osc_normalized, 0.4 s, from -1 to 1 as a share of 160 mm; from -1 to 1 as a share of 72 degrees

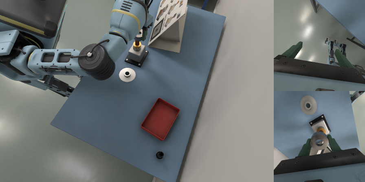R 526 -37 1030, -1 0 -100, -79 61 1, 54. L 301 384 1082, 0 0 -100, 0 -100 0, 110. Base. Camera 526 -622 1616, 0 44 -90, 100 3 2

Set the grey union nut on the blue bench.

[0.262, -0.271, -0.227, 0.002, -0.002, -0.218, 0.17, 0.000, 0.000, 0.000, 0.000, 0.000, 0.000, -1.00, 0.000, 0.000, 0.000]
